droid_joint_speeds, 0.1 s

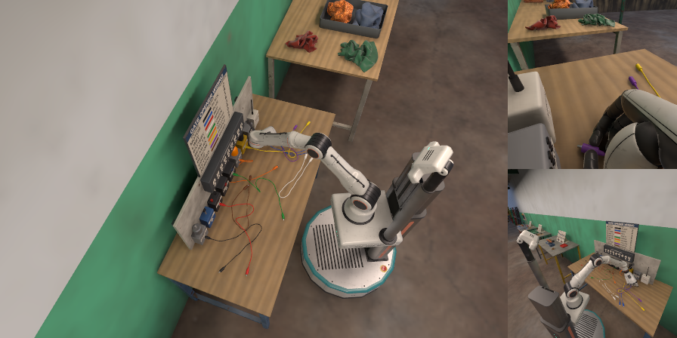R joints 37 48 79 -67 64 141, 550 -563 0, 34 -39 -86, -88 -46 -14, 0, tips 24 51 154, 26 79 156, 9 61 95, -14 57 85, -30 57 77. Torso joints 466. Base. Camera 560 721 1819, 2 -50 -87, -100 5 -5

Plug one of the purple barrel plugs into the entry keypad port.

[0.03, -0.21, 0.21, 0.00, -0.02, -0.01, 1.00, 0.000, 0.010, -0.010, 0.002, -0.010, -0.010, 0.000, 0.002, -0.014, 0.000, 0.002, -0.012, -0.006, 0.007, -0.018, 0.001, 0.000, 0.000, 0.00]
